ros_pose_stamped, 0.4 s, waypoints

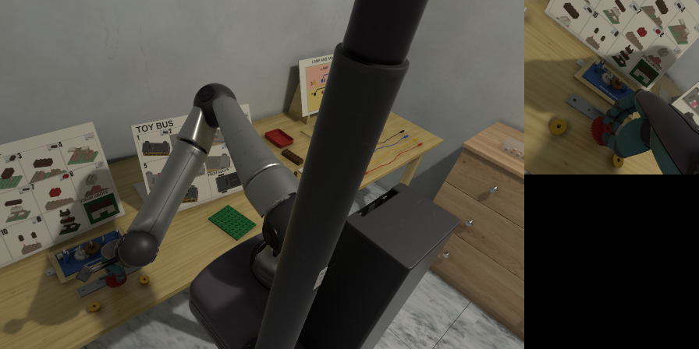R 398 211 817, 0 0 -100, 100 0 0, 8, tips 14 35 124, 24 60 126, 6 56 125, -10 43 56, -22 41 51. Base. Camera -186 386 1621, 53 -59 -61, -65 -74 14
pose: {position: {x: 0.3984, y: 0.2106, z: 0.8169}, orientation: {x: 0.707, y: 0.707, z: 0.002, w: 0.000}}
gripper: {position: 0.0082}
thumb: {thumb_x: 0.0144, thumb_y: 0.0350, thumb_z: 0.1237}
index: {index_x: 0.0243, index_y: 0.0601, index_z: 0.1256}
middle: {middle_x: 0.0060, middle_y: 0.0565, middle_z: 0.1247}
ring: {ring_x: -0.0104, ring_y: 0.0431, ring_z: 0.0558}
little: {little_x: -0.0219, little_y: 0.0415, little_z: 0.0508}
base: {forward: 0.0000, left: 0.0000, turn_left: 0.000}

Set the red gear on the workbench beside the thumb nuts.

pose: {position: {x: 0.3710, y: 0.2156, z: 0.7835}, orientation: {x: 0.707, y: 0.707, z: 0.001, w: 0.000}}
gripper: {position: 0.0000}
thumb: {thumb_x: 0.0158, thumb_y: 0.0450, thumb_z: 0.1204}
index: {index_x: 0.0223, index_y: 0.0511, index_z: 0.1226}
middle: {middle_x: 0.0060, middle_y: 0.0543, middle_z: 0.1237}
ring: {ring_x: -0.0107, ring_y: 0.0435, ring_z: 0.0556}
little: {little_x: -0.0214, little_y: 0.0414, little_z: 0.0508}
base: {forward: -0.0001, left: 0.0000, turn_left: 0.000}
